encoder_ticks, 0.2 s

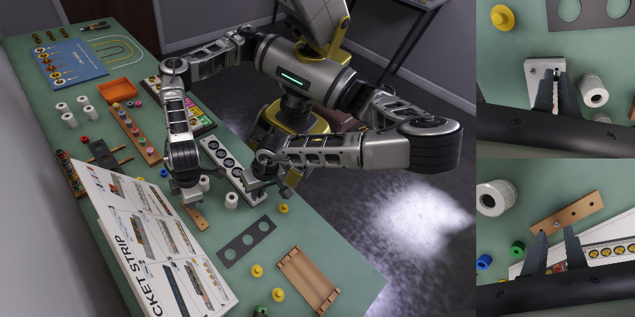R joints 88 9 -91 66 89 -88 -96, 523 -22 66, 0 0 -100, 46 89 0, 22. L joints 120 27 -128 116 105 -59 139, 375 108 66, 1 0 -100, 89 -46 1, 8. Torso joints 391. Base. Camera 720 251 696, -51 -34 -79, -64 76 9
3050,2152,1016,2794,3056,1043,953,22,3412,2359,589,3372,3246,1379,3625,8,391,0,0,2048

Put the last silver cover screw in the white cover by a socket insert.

3033,2149,1010,2785,3044,1058,933,22,3412,2360,589,3373,3246,1379,3625,0,391,0,0,2048
